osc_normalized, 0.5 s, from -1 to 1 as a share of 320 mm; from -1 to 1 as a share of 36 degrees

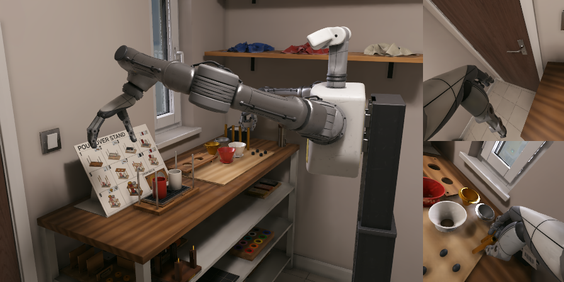R 549 -758 996, 0 0 -100, 100 5 0, 26, tips 15 30 134, 26 72 135, 7 71 135, -11 44 71. L 676 408 1230, 0 0 -100, -71 -71 0, 104, tips 9 10 133, 25 -112 135, 7 -113 135, -11 -113 131. Base. Camera -7 1432 1564, 32 -91 -27, -94 -33 -1

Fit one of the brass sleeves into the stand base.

[0.000, 0.000, 0.000, 0.000, 0.000, 0.000, 0.85, 0.005, 0.027, 0.002, 0.000, -0.030, 0.000, 0.000, -0.032, 0.000, 0.000, 0.000, 0.000, 0.000, 0.000, 0.000, 0.000, 0.000, 0.000, -1.00, 0.000, 0.000, 0.000, 0.000, 0.000, 0.000, 0.000, 0.000, 0.000, 0.000, 0.000, 0.000, 0.000, 0.000, 0.000]
